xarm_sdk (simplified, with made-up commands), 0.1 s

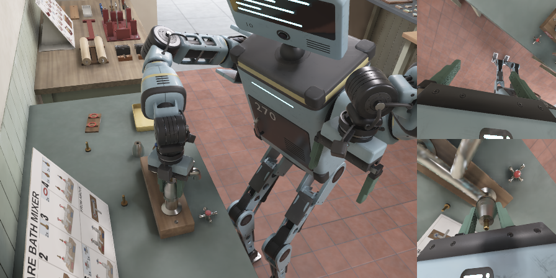R 520 0 120, -1 0 -100, -52 85 1, 42. L 339 351 342, 0 0 -100, 0 -100 0, 110. Base. Camera 900 587 850, -51 -60 -62, -79 62 5
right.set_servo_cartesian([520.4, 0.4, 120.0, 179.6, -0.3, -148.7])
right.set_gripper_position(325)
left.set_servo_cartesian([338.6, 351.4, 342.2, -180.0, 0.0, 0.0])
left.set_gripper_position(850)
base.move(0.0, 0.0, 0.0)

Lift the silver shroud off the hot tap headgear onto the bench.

right.set_servo_cartesian([520.4, 0.4, 125.5, 179.6, -0.2, -148.7])
right.set_gripper_position(287)
base.move(-0.1, -0.1, 0.0)
